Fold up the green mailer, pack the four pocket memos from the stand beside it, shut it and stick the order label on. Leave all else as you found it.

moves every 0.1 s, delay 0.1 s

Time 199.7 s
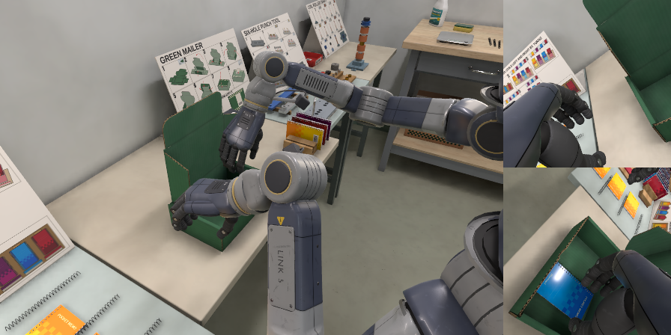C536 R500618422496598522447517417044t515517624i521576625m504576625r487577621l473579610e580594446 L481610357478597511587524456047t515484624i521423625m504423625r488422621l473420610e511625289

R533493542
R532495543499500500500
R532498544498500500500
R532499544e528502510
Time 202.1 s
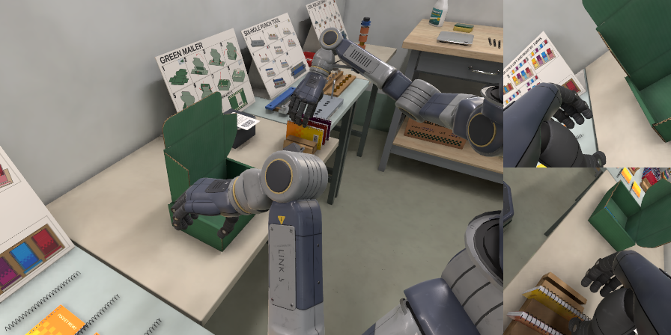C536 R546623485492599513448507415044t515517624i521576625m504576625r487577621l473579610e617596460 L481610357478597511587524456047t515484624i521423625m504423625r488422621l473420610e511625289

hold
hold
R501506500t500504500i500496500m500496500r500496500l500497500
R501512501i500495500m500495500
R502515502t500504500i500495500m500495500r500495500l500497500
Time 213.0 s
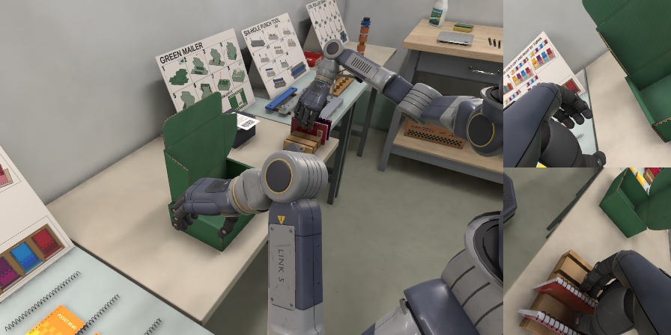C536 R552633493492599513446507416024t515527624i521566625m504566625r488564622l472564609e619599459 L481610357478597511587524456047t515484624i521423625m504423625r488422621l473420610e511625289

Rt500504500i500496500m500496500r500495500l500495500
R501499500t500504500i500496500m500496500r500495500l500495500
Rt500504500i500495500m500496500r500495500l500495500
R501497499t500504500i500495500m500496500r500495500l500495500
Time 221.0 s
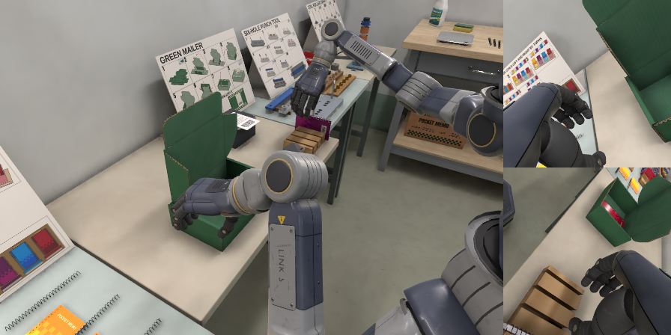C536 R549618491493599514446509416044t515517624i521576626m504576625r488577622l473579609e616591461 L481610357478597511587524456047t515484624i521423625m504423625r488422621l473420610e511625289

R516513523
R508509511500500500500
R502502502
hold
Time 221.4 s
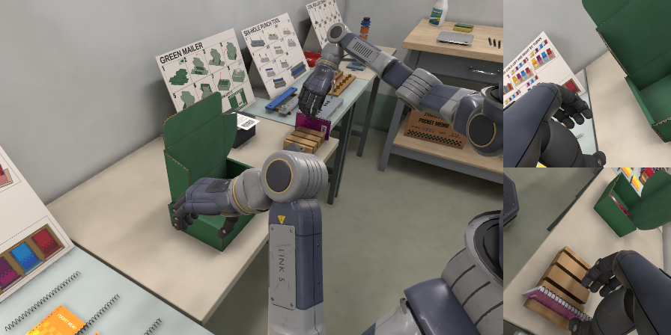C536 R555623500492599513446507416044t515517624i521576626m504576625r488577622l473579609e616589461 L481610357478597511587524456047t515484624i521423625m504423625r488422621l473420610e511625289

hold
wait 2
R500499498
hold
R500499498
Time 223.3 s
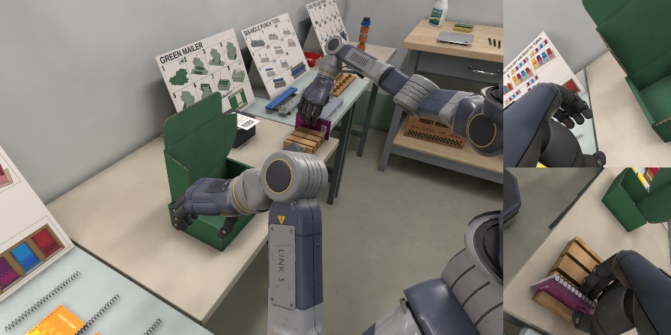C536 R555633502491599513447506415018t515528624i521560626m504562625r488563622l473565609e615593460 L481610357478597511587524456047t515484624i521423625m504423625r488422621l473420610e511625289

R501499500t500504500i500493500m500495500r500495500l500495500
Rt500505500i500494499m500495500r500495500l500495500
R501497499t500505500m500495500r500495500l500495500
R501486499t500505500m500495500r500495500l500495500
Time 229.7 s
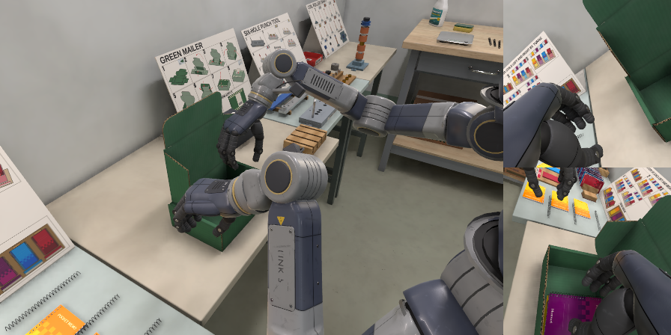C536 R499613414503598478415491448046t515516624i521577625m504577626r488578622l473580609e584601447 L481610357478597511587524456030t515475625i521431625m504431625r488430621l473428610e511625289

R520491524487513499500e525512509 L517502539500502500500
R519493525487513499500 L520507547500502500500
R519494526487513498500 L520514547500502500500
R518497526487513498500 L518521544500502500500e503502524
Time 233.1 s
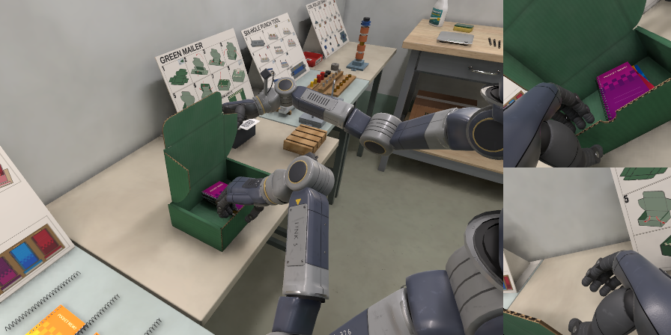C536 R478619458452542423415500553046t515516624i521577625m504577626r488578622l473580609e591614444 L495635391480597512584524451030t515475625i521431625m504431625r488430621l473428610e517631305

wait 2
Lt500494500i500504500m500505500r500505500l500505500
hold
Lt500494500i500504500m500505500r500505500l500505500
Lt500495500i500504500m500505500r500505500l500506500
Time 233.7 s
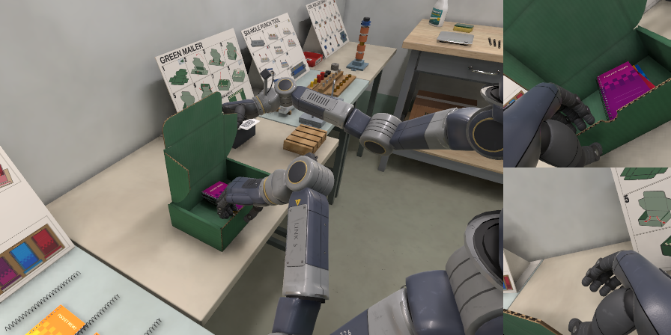C536 R478619458452542423415500553046t515516624i521577625m504577626r488578622l473580609e591614444 L495635391480597512584524451022t515471625i521434625m504434625r488434621l473431610e517631304

Lt500495500i500504500m500505500r500505500l500506500
Lt500495500i500504500m500505500r500505500l500506500
Lt500495500i500504500m500505500r500505500l500506500
Lt500495500i500504500m500505500r500505500l500506500
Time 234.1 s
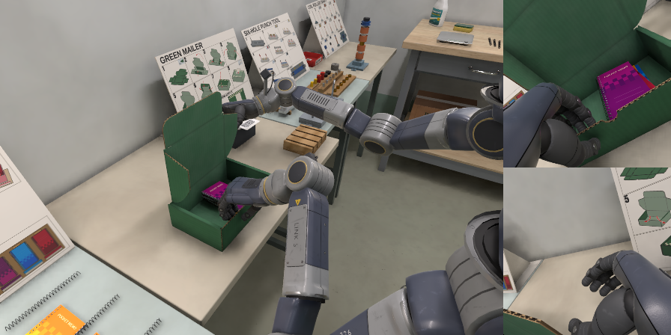C536 R478619458452542423415500553046t515516624i521577625m504577626r488578622l473580609e591614444 L495635391480597512584524451011t515465625i521438625m504440625r488440621l473438610e517631304

Lt500500499i500505500m500505500r500505500l500506500
Li500505500m500505500r500505500l500505499
Li500505500m500505500r500505500l500501499
Li500505500r500503500
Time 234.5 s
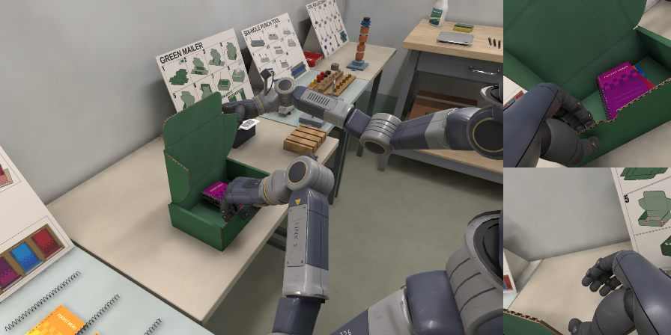C536 R478619458452542423415500553046t515516624i521577625m504577626r488578622l473580609e591614444 L495635391480597512584524451005t515465624i521444625m504447626r488446622l472445610e517631304

Lt500495499i500502499m500501499r500504500l500501500
Lt502483495i499506497m500503498r500503499l500501500
Lt503474489i499510494m500506496r501505498
Lt503472487i499511494m501507495r501506497l501502499
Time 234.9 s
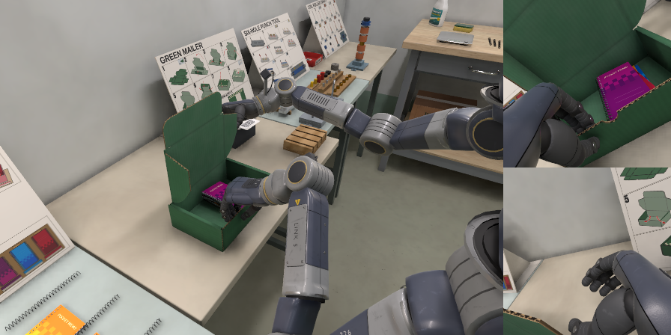C536 R478619459452542423415500553046t515516624i521577625m504577626r488578622l473580609e591614444 L495635391480597512584524451000t515464624i521449624m504449625r487448622l472445609e517631304

L500502499t503473488i499512495m501508496
Rt500500501 L500506499
L501508499l500501500
Li501512494
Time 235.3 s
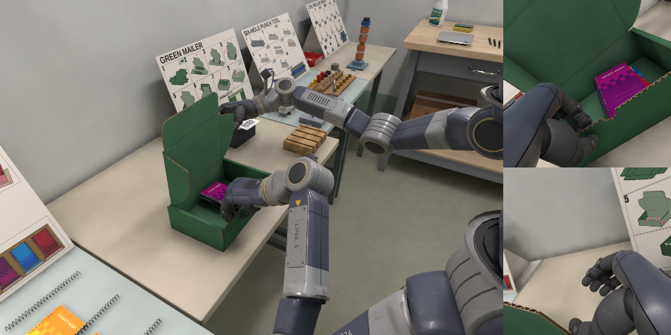C536 R478619459452542423415500553046t515517624i521577625m504577626r488578622l473580609e591614444 L495636391479597513584524451000t515462623i519449624m504449625r487449622l473446609e517632304

L500508499
hold
hold
R506499493500495500500t500499500
R511500486500489500500
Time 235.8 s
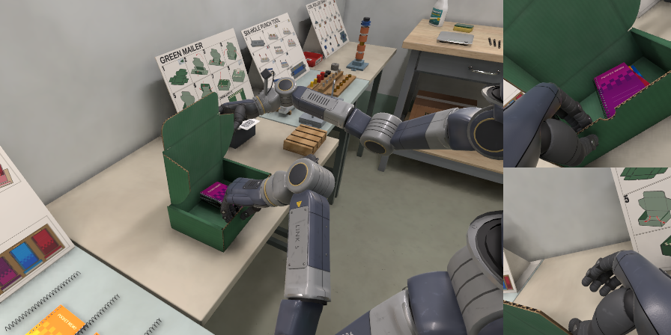C536 R478619458452542423415500553046t515517625i521577625m504577626r488578622l473580609e590614444 L495636391479597513583525451000t515461623i519449624m504449625r487449622l472445609e517632304

R513501484500488500500
R513502483500489500500
R511503481500490500500t501497500
R508502481500490500500
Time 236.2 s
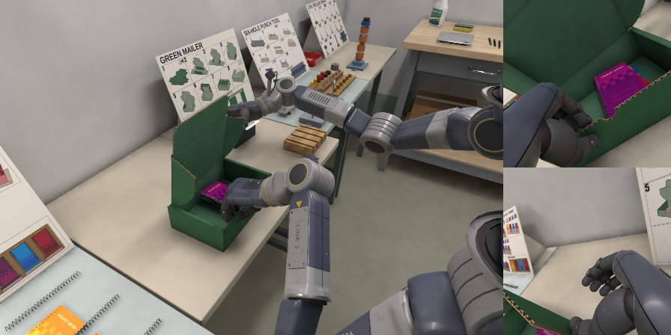C536 R484620452465542416408500539043t515519624i521577625m504577626r488578622l473580609e590614444 L495636391479597513584525451000t515461623i519449624m504449625r487449622l472446609e517632304

R504501487t501494500
R501500494500498500500t500492500
Rt500492500 Lr502506497l499502500
Rt500492500
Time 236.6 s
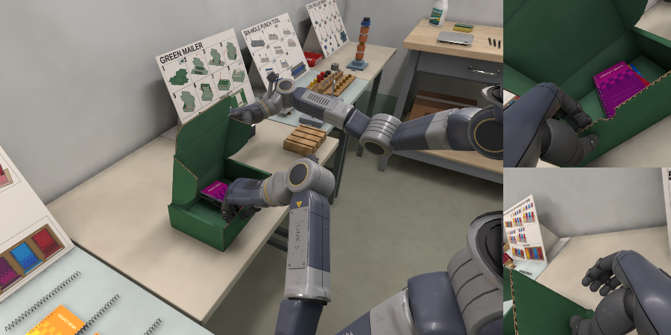C536 R486620447472542414405500530043t515520624i521577625m504577626r488578622l473580609e590614444 L495636391479597513584525451000t515461623i519449624m504449625r487449622l472446609e517632304

hold
Rt501494501 Lt503475489l500503499
Rt501494501
hold
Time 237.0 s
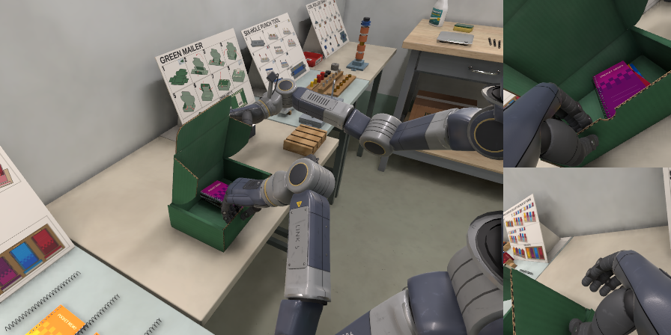C536 R486620447473542413405500530046t515516624i521577625m504577626r488578622l473580609e590614444 L495636391479597513584525451000t515462623i519449624m504449625r488449622l471447609e517632304

hold
Rt500497500
Li501512495r500505497l502503499
hold
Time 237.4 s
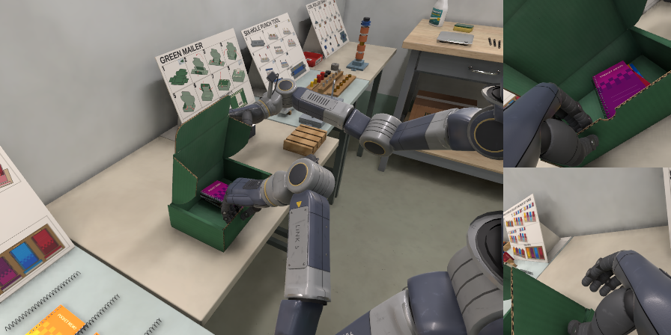C536 R486620447473542413405500530048t515514624i521577625m504577626r488578622l473580609e590614444 L495636391479597513583525451000t515462623i519449624m504449625r488449622l471447609e517632304

R500500498500500500500t501498500
R500498491500497500500 Li498510496m500507497
R500495483500493500500
R497492479500491500500t501498501
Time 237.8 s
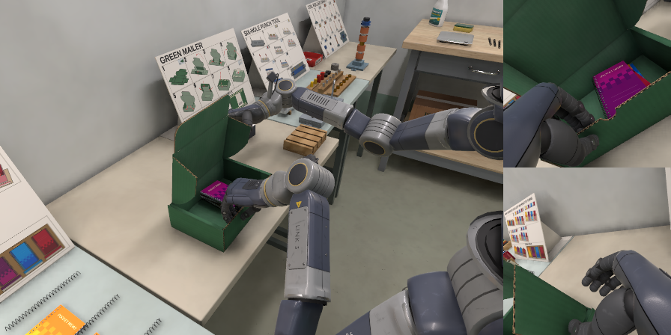C536 R486620446475542413404500528047t515515624i521577625m504577626r488578622l473580609e590614444 L495636391479597513583524451000t515462623i522449624m504449625r487449621l472447609e517632304

R493490479500491500500 Lt502475489i499511495
R492490482500493500500
R492491487500495500500t502501500
R495494492t502502500
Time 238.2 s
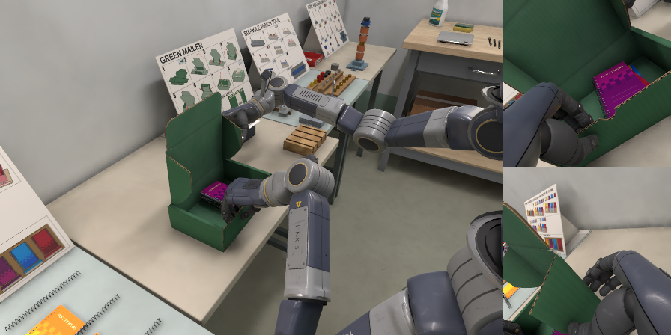C536 R485616438486542410401500515049t514513625i521577625m504577626r488578622l473580609e584610442 L495636391479597513583525451000t515461623i520449624m504449625r487449621l472447609e517632304

Rt501504499i500499500m500499499 Li499512494r501504498
Rt501508499i500497500m500498499r500494500l500494500
Rt501509499i500496500
Rt502509499m500498500 Li501513494
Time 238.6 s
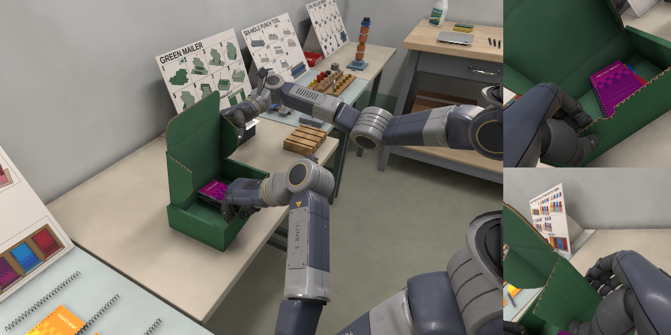C536 R483615436488542410401500513047t514515624i521577625m504577625r488577622l473578609e582608442 L495636391479597513584525451000t515461623i519449624m504449625r487449621l472448609e518632304

R497499497i500496500m500498500
R493499495500502500500t501505500i500495500m500497500r500498499
R493500495501506500500m500497500l500497500 Li497511495l501501500
R496500495501511500500t501505499i500496499m500497500e515516503
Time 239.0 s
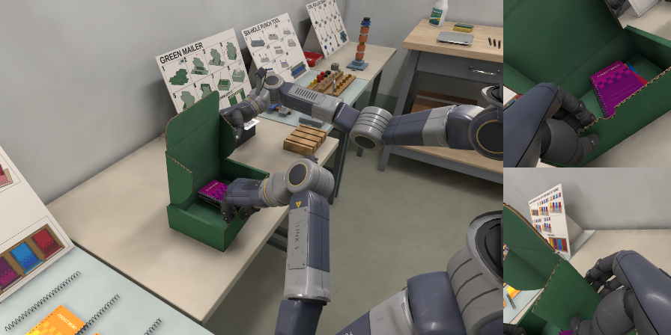C536 R482615435487542410401500514040t514520624i521575625m504575625r488572622l473574609e581608442 L495636391479597513584525451000t516461623i524449624m504449625r487449621l472448609e518632304

R498500496500513500500t501506499i500496499m500497500l500496500
R498499496499513500500 Li498513494l501502499
R498499497500513500500i500497500
R498500497500514500500t501504500i500497500m500498500l500499500
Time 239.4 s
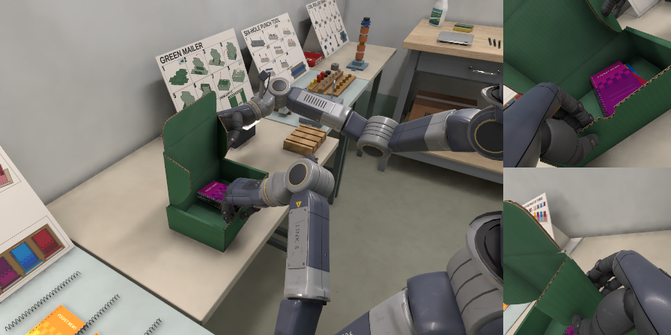C536 R480615434472542414405500531033t514523624i521571625m505571625r488571621l473570609e589616442 L495636391479597513584525451000t515461623i521448624m504449625r487449621l473448609e517632304

R498500497500514500500t502504500l500498500
R498500497500513500500i500497500m500498500
R498500497500513500500t501504500i500497500m500498500l500498500
R498499498500513500500m500497500l500498500
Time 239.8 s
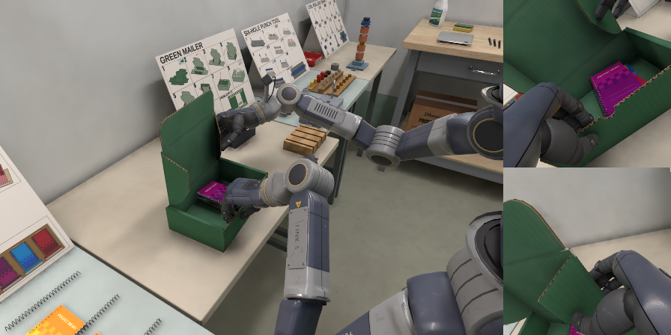C536 R478615434455543422413500550028t514526624i521569625m505570625r488571621l473568609e595622441 L495636391479597513584525451000t515461623i522448624m504449625r487449621l473448609e517632304

R498499498500508500500t501504500i500497500l500498500
Rm500497500l500497500
Rt502504499i500497499
R500500499t502505499m500497499l500497500
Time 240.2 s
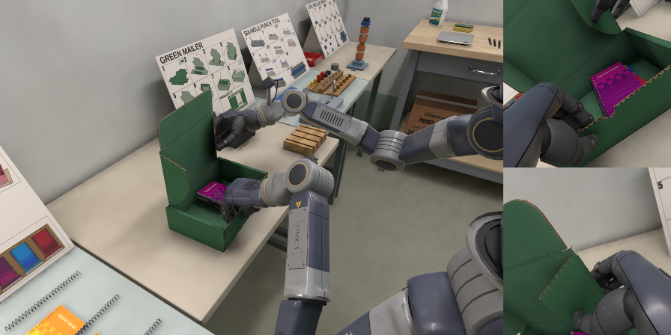C536 R477614434445542428420500560024t514528624i521566625m505567625r488571621l473566609e597624440 L495636391479597513584525451000t515461623i522448624m504449625r487449621l473448609e517632304

Rt502506499i500497499m500496499
Rt502507499i500497500
Rt501507498i500496499 Lt502477490i498514493m501508496r501503499l500501500
Rt501508498i500495499m500496499l500498500
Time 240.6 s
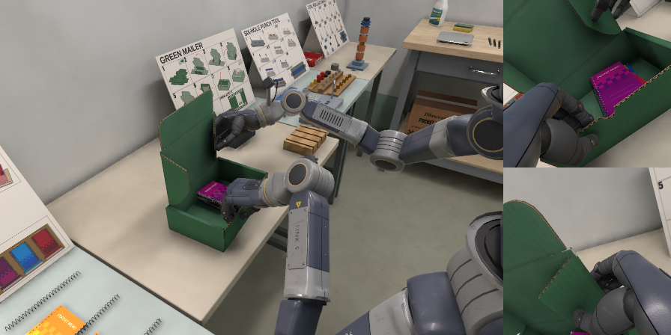C536 R477614434446542428420500560020t514530624i521565624m505566625r488571621l473564609e597624440 L495636391479597513584525451000t515461623i522448624m504449625r487449621l473448609e517632304

Rt501508498i500495499m500495499
Rt501508498i500495499r500499500
Rt501509498i500495499m500495499 Li500515493l501502499
Rt501509498i500494499l501498500
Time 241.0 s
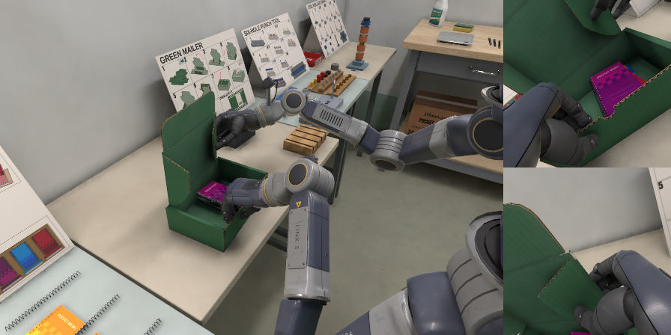C536 R477614434446543428420500560014t515534623i521562624m504564625r488571621l473563609e597624440 L495636391479597513584525451000t515461623i519448624m504449625r488449621l472448609e517632304

Rt501510497m500494498r500499500
Rt501510497i500493498m500494498l501497499
Rt500510497i500493498m500493498r500499500
Rt500510497i500493498r500498500
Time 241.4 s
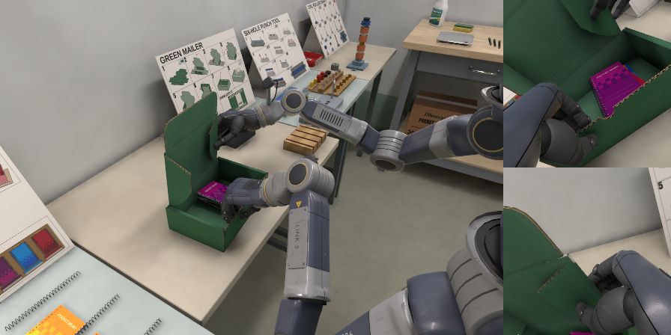C536 R477614434446543428420500560006t515539622i521558624m504561624r488570621l473561609e597624440 L495636391479597513584525451000t514461623i518448624m504449625r488449621l472448609e517632304

Rt500510496i499493498m500494498
Rt501512496i499493498m500493498
Rt501513495i499492497r500498500
Rt501512496 Lt502480492m501507496r500502499l501501500
R500500499500496500500t500505498i500497499m500497499r500499500 L500506498t501492498i501506498m500503499r500501500l500501500
R500500499500491500500t500499500i500501500m500501500r500502500l500501500 L500504498t500501500i500499500m500499500r500499500l500499500
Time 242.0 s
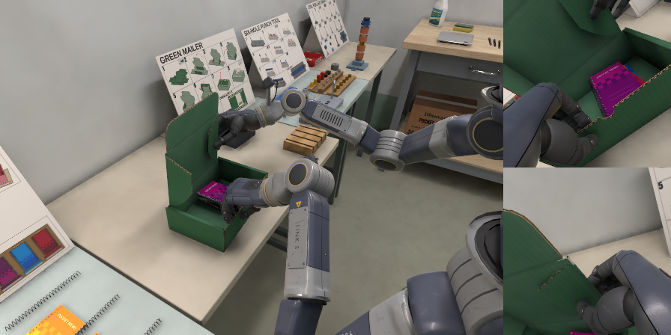C536 R477614434446542428420500560003t515540622i520556624m504559625r488567621l473560609e597624440 L495636391479597513584525451000t514461623i518448624m504449625r488449621l472448609e517632304

R500499499500489500500t500498500i500502500m500502500r500504500l500503500 L500503498t500502500i500498500m500498500r500498500l500498500
R501499499500488500500t500497500i500503500m500503500r500505500l500504500 L500502499t500503500i499497500m500497500r500497500l501497500
R503498500500488500500t501497500i500503500m500504500r500505500l500505500 L501499499t500503500i499497500m500496500r500496500l500496500
R503497500500488500500t501488500i500511500m500511499r500510500l500511501 L501497499t500511500i500489500m500486500r500490500l501490500
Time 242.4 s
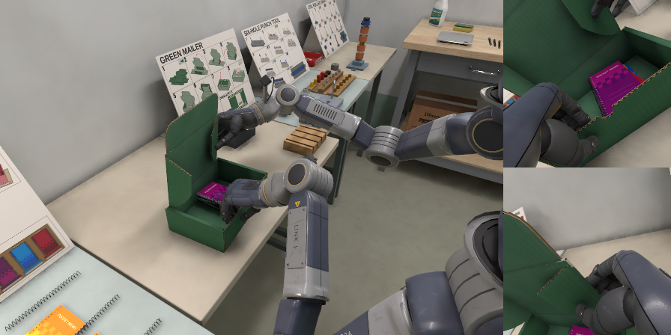C536 R478615434458543420412500547010t514536623i520560625m504562625r488570621l473563609e593621441 L495637391480597512584524451002t514464623i518446624m504447625r487447621l472446609e517632304

R503498501500488500500t502480501i500517500m500512499r500512500l500512501 L501496499t501519501i502482501m500483500r500479500l499480500
R503499501500488500500t502479501i501517500m500512500r500508500l500511500 L501495499t501525501i502476501m500475500r500475500l499477501
R503500502500489500500t501482500i501508500m500506500r500501500l500507500 L500487497502501498500t500526500i502475501m500475500r500473500l499473499
R503500502500489500500t501489500i500500501m500502501r500496500 L499477494505503495500t500527500i502472500m500473500r500480501l498474495
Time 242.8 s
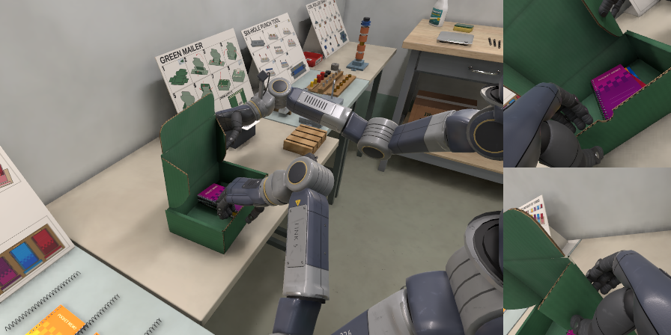C536 R479614434473542413404500530044t515517624i521577625m504575625r488582621l473576609e587615442 L495635391479597512584524451039t515482625i519427625m503428626r487426622l471426610e517631305

R507502511500492500500t500499500l500502500 L496472490506503494500t500521499i501478499m501478500r500475500l501481494
R513506524t499506500i500498500e498486507 L493473486507503493500t500513498i501487499m501484499l502488494
R516509531t499508501 L491477483507504493500i501494498l502493496
R517508530 L489480481507504493500i501497499
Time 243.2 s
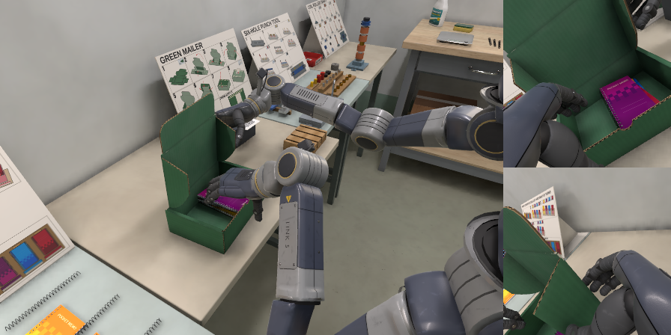C536 R483616439483542411402500518052t516510624i521577626m504577626r488578621l472580609e584608443 L493625388489597521584520450096t515510624i520397625m504397626r487396622l471399604e515630303

R516496520502501500500 L486485479507504493500e500499482
R515481511505502500500 L484488479507503493500e501500481
R517466505509503500500 L482492479507503493500
R519455503512504499500 L481496480507504492500
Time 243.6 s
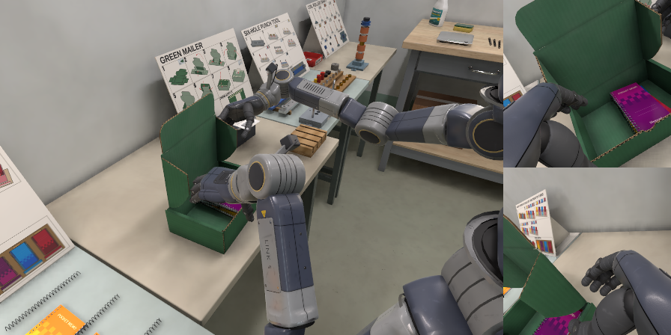C536 R489614449482545413402499520046t515516625i521577625m504577626r488578621l472580609e588607447 L488618380501595531583517447096t515512623i521398625m504394625r487393622l473397603e515630295

R517450498513504499500e517483516 L480499482507504492500
R514451493513504499500 L479501484507503493500
R509453487514505499500 L478505486507503493500
R503455481514505499500 L477508488507503493500
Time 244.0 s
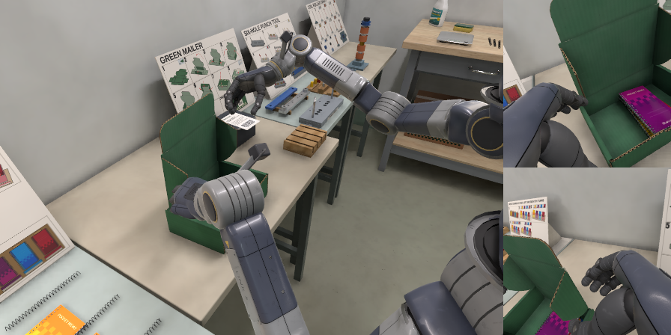C536 R496595450477561424403496526046t515516625i521577625m504577626r488578621l472580609e596601453 L479617373514590540582513444096t515512623i521398625m504394625r487393622l473397603e517631289

R497458474515505499500 L477510491507503493500
R492461469516506499500 L478512494507503493500
R486466464517506499500e487462500 L479514498507503493500
R481472460517506499500 L480516501507503493500
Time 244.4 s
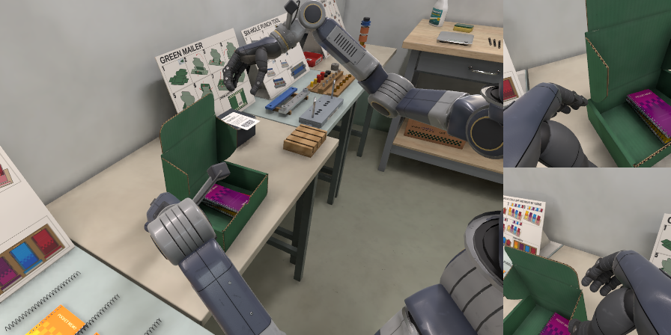C536 R495577440473577443406492533046t515516625i521577625m504577626r488578621l472580609e595589456 L469621369526584548580510440096t515512623i521398625m504394625r487393622l473397603e519632288

R477479458518506499500 L482518504507504493500
R474485458518506499500 L482518506507503493500
R471491459517506499500 L484518509507503493500
R470497461517506500500e468470472 L487518510507503494500
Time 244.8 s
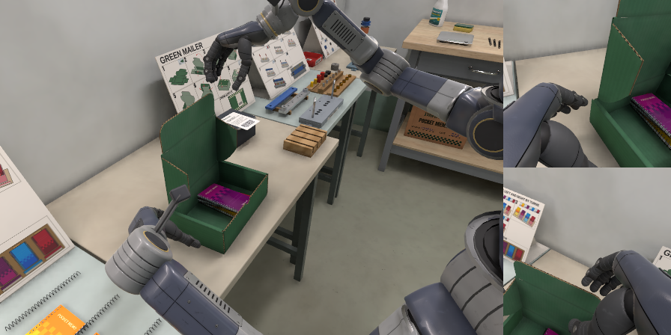C536 R484568424471590468409484538046t515516625i521577625m504577626r488578621l472580609e584572451 L461628372538574555577507437096t515512623i521398625m504394625r487393622l473397603e518632290

R471504465518506500500 L490518512507503494500
R472509469518507499500 L493517513507503493500
R475514475517507499500 L497516513507503493500
R479517483517506500500 L499514512507503493500
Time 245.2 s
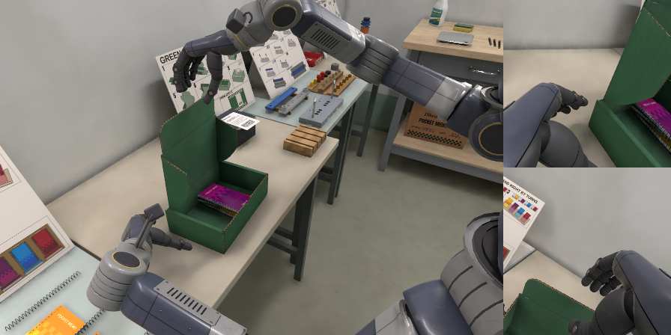C536 R470569409471596496412476541046t515516625i521577625m504577626r488578621l472580609e570561438 L456636377549563560574506433096t515512623i521398625m504394625r487393622l473397603e516631294

R488512491512504500500 L501509509504502496500
R497504497
L503499501500500500500
hold
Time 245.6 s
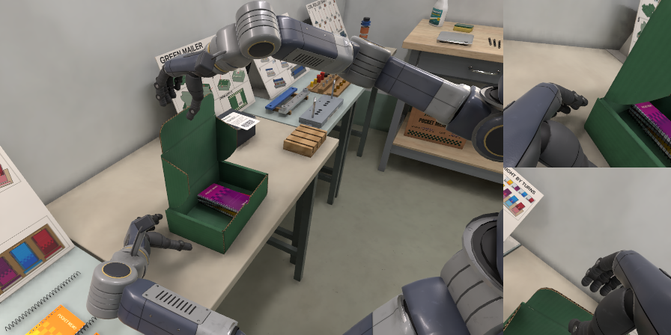C536 R464574405473595514415469542046t515516625i521577625m504577626r488578621l472580609e563559429 L456640381555556562573505431096t515512623i521398625m504394625r487393622l473397603e515630298

hold
hold
hold
R502500501
hold
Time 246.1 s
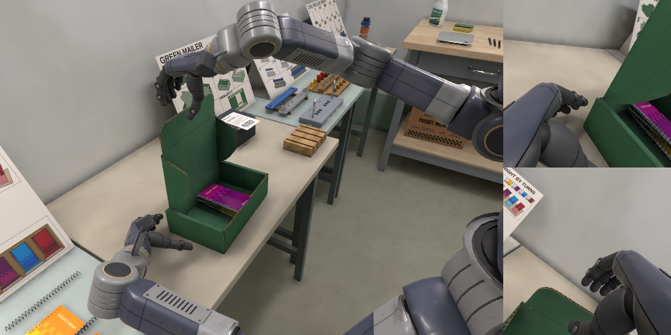C536 R464574405472595514415469542046t515516625i521577625m504577626r488578621l472580609e563559429 L456640381555556562573505431096t515512623i521398625m504394625r487393622l473397603e515630298

hold
hold
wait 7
R500504500t500502500i500499500m500498500r500499500l500499500 L506499506
R499508500t500505500i500496500m500495500r500496500l500495500 L512499511500501500500
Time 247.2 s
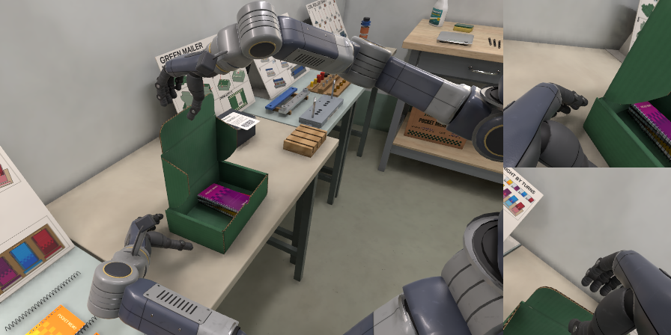C536 R464575405472595513415469542046t515516625i521577625m504577626r488578621l472580609e563560430 L456640381555556562573505432096t515512623i521398625m504394625r487393622l473397603e515630298

R499509501500501499500m500494500 L516499511
R500509501t500505500i500495501m500494500r500496500l500495500e499501499 L515499507500501500500e505504498
R500509500t500505500i500496501m500494500r500496500l500495500 L510499503i500496499
R500508501500500500500t500505500i500495500m500494500r500496500l500495500 Li500495498
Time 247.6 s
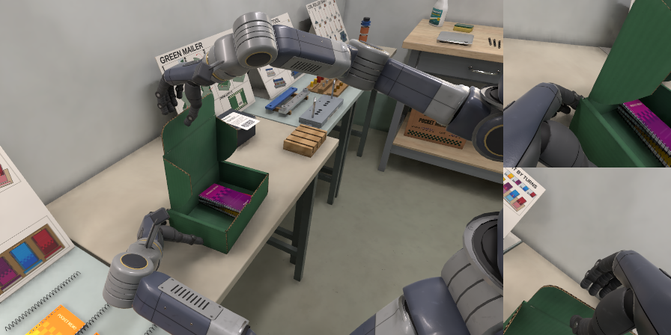C536 R463579405474595514415470543035t515521625i521572626m504570626r488574621l472574609e563561429 L462640385556556561572505430096t515512623i521398625m504394625r487393622l473397603e517632298

R500509501499500499500t500505500i500492500m500494500r500496500l500495500
R501509501t500505500i500493500m500494500r500496500l500495500 Li500499499
R501505500t500506500i500493500m500494500r500496500l500495500
Rt500506500i500493500m500494500r500496500l500495500 Li500501500
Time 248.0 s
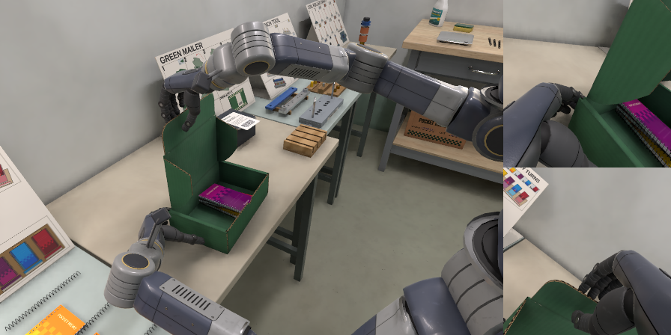C536 R463583405475596513414471543021t515528625i521564626m504563626r488569621l472567609e562563430 L462640385556556561572505430096t515512623i521394624m504394625r487393622l473397603e518632297

Rt500505500i500493500m500494500r500496500l500495500 L502499500i500500501
Rt500506499i500493499m500494499r500496500l500494500
R502499500t500506499i500492499m500494499r500496500l500494500
Rt500505500m500495500r500496500l500494500
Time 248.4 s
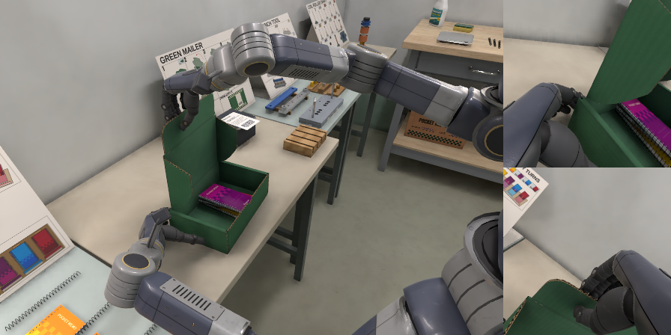C536 R463583405474596513414471543006t515534624i521555626m504555625r488564621l472560609e562563430 L463640385556556561572505430096t515512623i521394624m504394625r487393622l473397603e518633297

Rt500504500i500496500r500496500l501494500
Rt500504498i499498499m500499499r500492500l501492500
Rt501516493i499492496m500497497r500487500l501498499
Rt503526488i499488494m500495496l501497499
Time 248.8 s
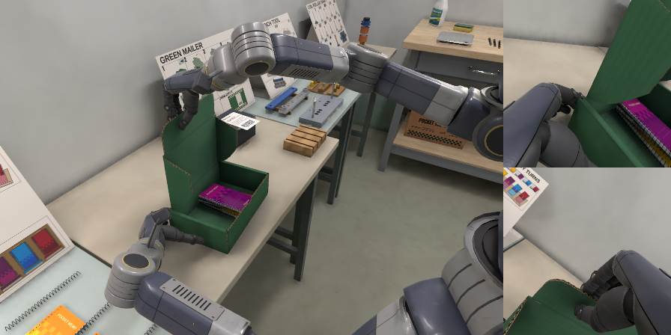C536 R463583405474596513414471543001t515536624i521551625m504552625r488556621l472554610e562563430 L463640385556556561572505430096t515512623i521394624m504394625r487393622l473397603e518633297

Rt503529487i499488494m501494497l501497499
Ri499487494r501495498l501498499
Rr501494497l501498499
Rm500494497
